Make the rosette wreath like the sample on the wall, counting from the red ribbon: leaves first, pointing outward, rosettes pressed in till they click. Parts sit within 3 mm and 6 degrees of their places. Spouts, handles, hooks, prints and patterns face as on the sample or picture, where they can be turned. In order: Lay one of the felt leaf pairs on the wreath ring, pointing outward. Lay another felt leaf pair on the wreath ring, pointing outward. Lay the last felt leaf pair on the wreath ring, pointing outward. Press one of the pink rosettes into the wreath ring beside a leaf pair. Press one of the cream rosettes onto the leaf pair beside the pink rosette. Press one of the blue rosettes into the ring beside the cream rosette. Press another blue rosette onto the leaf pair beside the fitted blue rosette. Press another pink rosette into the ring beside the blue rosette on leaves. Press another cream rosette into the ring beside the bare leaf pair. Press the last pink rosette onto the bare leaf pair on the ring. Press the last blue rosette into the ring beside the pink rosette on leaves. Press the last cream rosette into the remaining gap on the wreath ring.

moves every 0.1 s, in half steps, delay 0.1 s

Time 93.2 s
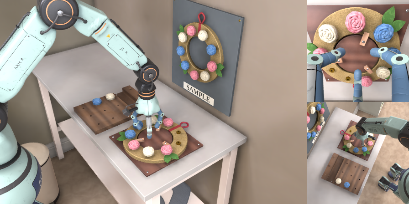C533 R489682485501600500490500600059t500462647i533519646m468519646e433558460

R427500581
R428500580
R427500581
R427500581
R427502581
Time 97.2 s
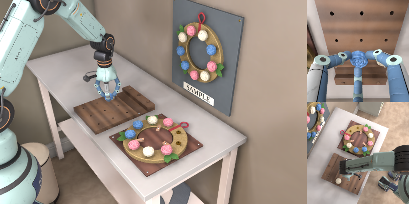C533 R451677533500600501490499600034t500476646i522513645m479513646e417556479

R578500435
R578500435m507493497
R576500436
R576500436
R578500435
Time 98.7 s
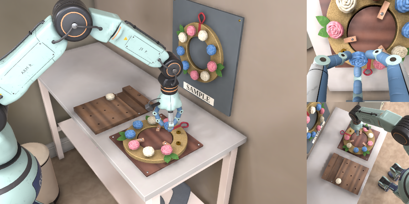C533 R513677481500600501490500600033t500476646i523513646m479511645e443568458

R528500477
R513500490
hold
hold
R500512500
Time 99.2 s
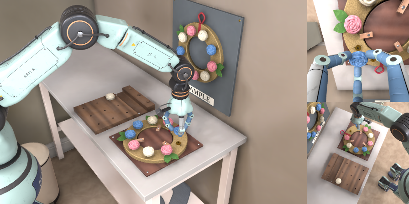C533 R520677476501600500490500600033t500476646i524513646m479512645e447572456

R500524500
R502530499
R502532499
R500526500
R500518500
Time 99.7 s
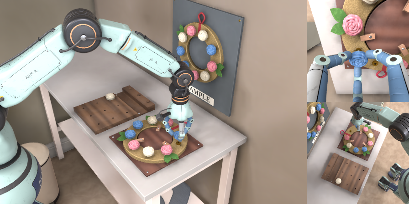C533 R520684475501600500490500600034t500476646i524513646m479512645e449575456

R500516500
R500514500
R500508500i494495498
hold
hold
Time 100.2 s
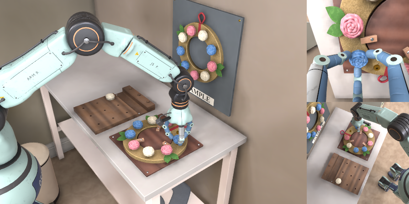C533 R520688475501600500490500600036t500475646i525513646m477513646e450577457

R500510500t500508497i491493496m508494497
R500520500t500516493i482488491m517489492
R500524500t500524488i472483483m527483484
R500524500t500526486i469482480m530482481
R500524500t500529484i466481477m533481478
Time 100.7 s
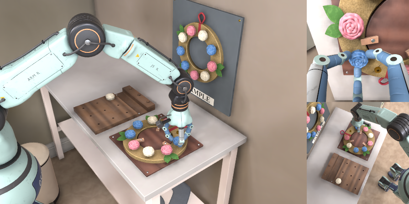C533 R520690475501600500490500600034t500476646i524512645m478512645e451578457

R498524501t500531482i463480474m537479473
R498516501i463480475
R499506503
R499500503
R499496503
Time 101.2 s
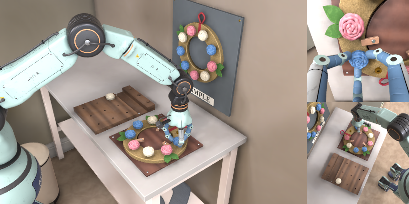C533 R520690475501600500490500600034t500477645i524513645m478512645e451578457

R498494501
hold
hold
R499498503t500516493i479489490m521488489
Rt500501500i499500500m501500500
R499490503t500498500i501501500m498501500
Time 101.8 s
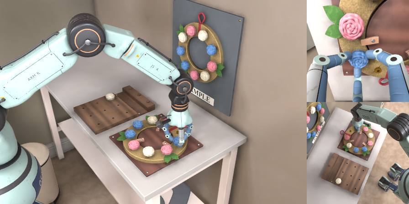C533 R520690475501600500490500600036t500476646i524513645m477512646e451578457

R500480500t500497500i503502500m497502500
R498468501t500490500i508505500m492505500
R494462506t500488500i508506501m492505501
R481474520t500491501i505504501
R468484537t500497500m497502500
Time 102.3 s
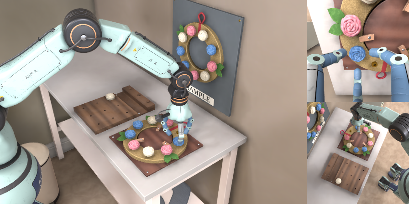C533 R518683477501600500490500600058t500463646i533519646m469518647e448573457

R450494557
R437498571
R430500579
R428500580
R430500579
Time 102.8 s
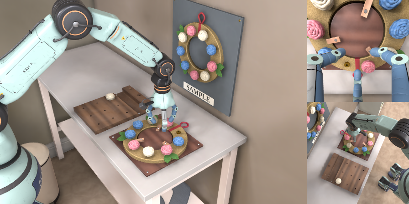C533 R503682494501600500490500600059t500463646i533519647m467518646e441568463

R431500581
R428500580501498502500
R427500581
R427500581
R428500580
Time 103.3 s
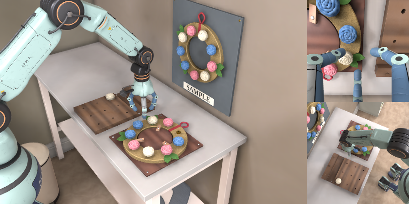C533 R482682518501600500490500599059t500463646i533519647m467518646e431564475

R429500582
R430502579
R428502580
R430502579
R428506580
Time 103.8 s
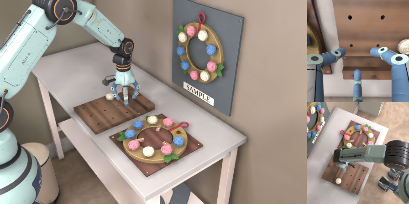C533 R462682541501600500490500599059t500463646i533519647m467518646e423564486

R430512579
R434516575
R441518566
R456514548
R473510529
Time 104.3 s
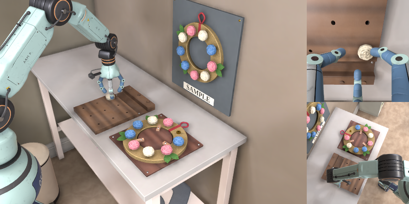C533 R446686558501600500490500599059t500463646i533519647m467518646e417569496

R489504513
hold
R500500500
hold
R500502500t500504500i496498500m504498500
R500510500
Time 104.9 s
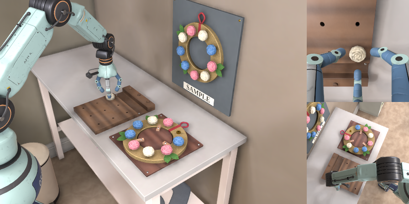C533 R444687561500600501490499599059t500463646i533519647m467518646e416571498

R502518499t500504500i496498500m504498500
R503522501t500504500i496498500m504498500
R501520502t500504500i496498500m504498500
R500514500t500504500i496498500m504498500
Rt500504500i496498500m504498500
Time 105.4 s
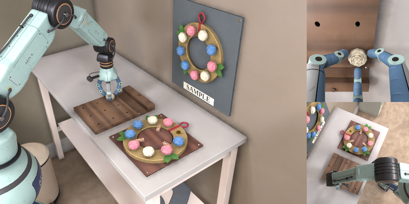C533 R444691561500600500490500599045t500470646i526515646m474515646e417573500

Rt500504500i496497500m504498500
R500500500t500504500i496497500m504498500
Rt500501499i498499499m501499499
R500498500t500504498i494497497m505497497
R500490500t500507497i490494496m510494496
R500478500t500508497i490494496
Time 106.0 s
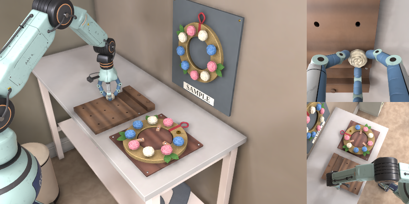C533 R444692561500600501490499599038t500473646i523514646m476513646e417573500

R500458500
R502444496
R515446487
R531458470
R554478453
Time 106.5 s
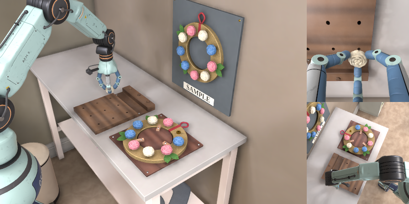C533 R445680560500600501490499599035t500474646i522513646m478513646e415567495

R570492437
R578498430
R581500428
R582502425
R582500425
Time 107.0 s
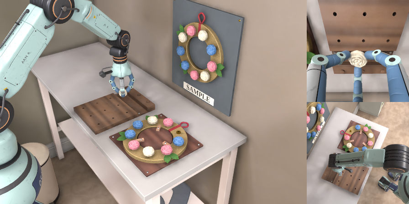C533 R466677541500600501490499599034t500474646i521512646m479512645e424564484

R583500427
R583500427
R582500425i493495497m506494497
R582500425
R582500425
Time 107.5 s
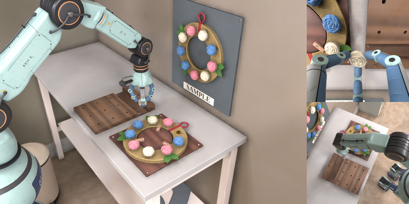C533 R487677523500600501490499599033t500474645i521512645m479512645e432565476

R583500427
R581500428
R579502429
R576500431
R566500439i495495497
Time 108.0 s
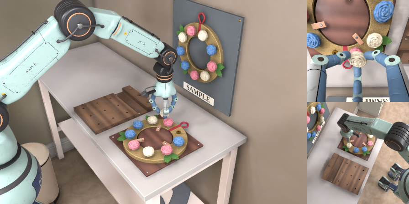C533 R509677503500600501489499599033t500474645i520512645m479511645e442572468

R549500456
R531500473
R514500488
R503500498
hold
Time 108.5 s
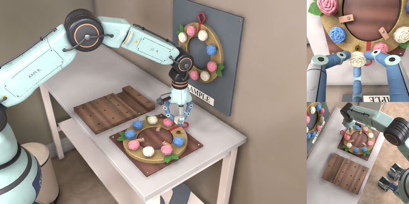C533 R521677492500600501490499599033t500474645i521511645m479510645e448577463

hold
R499512503
R499524503
R499532503t500505498i495496498m505498498
R499532503t500504499i496497499m504499499
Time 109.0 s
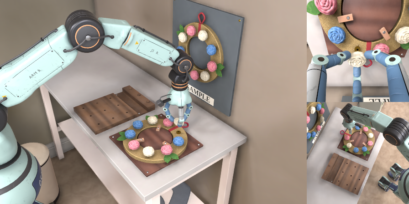C533 R521681493500600500490500599033t500475645i522511645m479510645e449579464

R500526500
R500516500
R500514500
R500516500
hold
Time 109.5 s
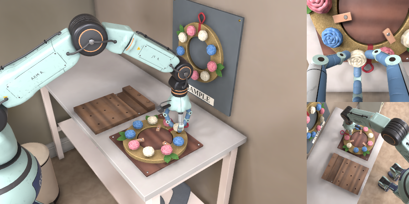C533 R521687493500600500490500599035t500474646i523512646m478512646e451582465

R500502500
Ri494496497m506496497
Rt500506498
R500502500t500509497i490494496m510494496
R500510500t500518493i480488490m521488490
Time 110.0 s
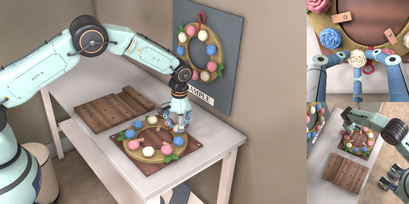C533 R521688493501600500490500599037t500473646i523512646m477513646e451582465

R500520500t500528486i469482479m532481479
R500524500t500531483i465480475m535479475
R498524501t500532482i464479474m536478473
R498526501i465479474
Rt500531483i464479473m536479473
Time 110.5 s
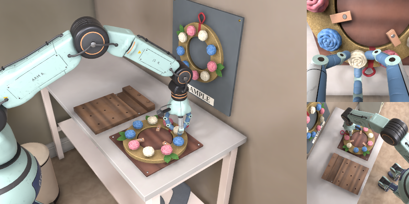C533 R521690492501600501490500599034t500475645i521512645m478513645e451583465

R498518501
R498508501
R498500501
R498494501
R498494501
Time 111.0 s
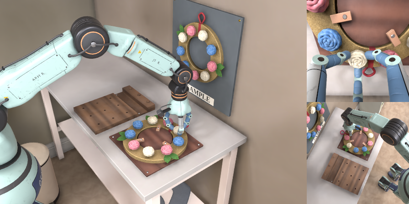C533 R521690492501600500490500599034t500475645i521512645m478513645e451583465

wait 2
R498496501t500517493i480488489m521488489
Rt500499500i499500500m501500500
R498490501t500498500i502501500m499501500
R498478501t500497500i503502500m497502500
R498464501t500492500i509505500m493504500
R497456499t500491500m492505500
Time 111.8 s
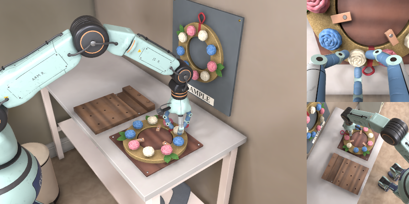C533 R521688493500600500489500599040t500471646i523513646m476514646e451582465

R486460492i507504501
R473468485501500497500t500497501m497502501
R454470476504500495500
R437468467504500495500m499500500
R432468463504500495500
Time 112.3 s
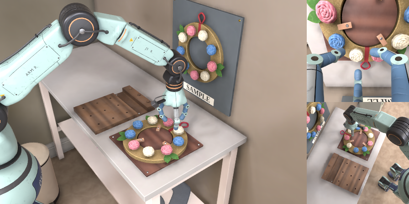C533 R515678490503600502490498599059t500462647i532519647m468519647e444570462

R431468464506502494500
R430468462505502493500
R428466463503500494500
R428466463504500495500
R428468463504500495500
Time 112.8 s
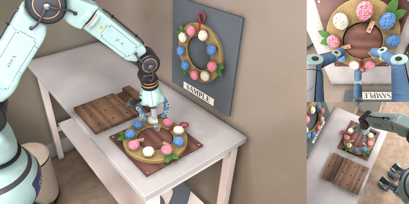C533 R496669479510599507490494599059t500462647i532519647m467519646e426551453

R430468462504500495500
R431468464504500495500
R433468464504498495500
R440472468502498496500
R458480478501500497500
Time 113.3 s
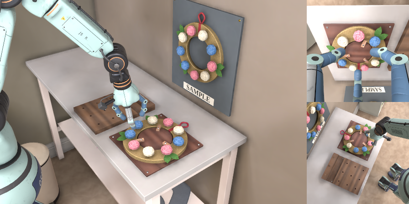C533 R477660469516598511489490599059t500462647i532519647m467519646e406539445

R477490488502500499500
R490496494
hold
hold
hold
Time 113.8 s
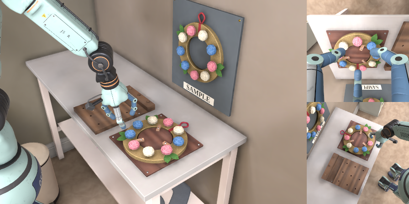C533 R470657466517598513489489599059t500462647i532519647m467519646e398536443

hold
hold
hold
hold
hold
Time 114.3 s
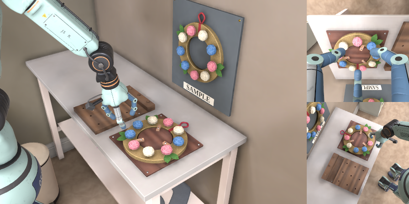C533 R470657466517598513489489599059t500462647i532519647m467519646e398536443

hold
hold
hold
hold
hold
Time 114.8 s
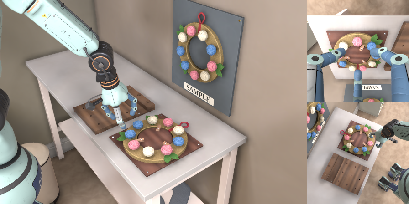C533 R470657466517598513489489599059t500462647i532519647m467519646e398536443

done
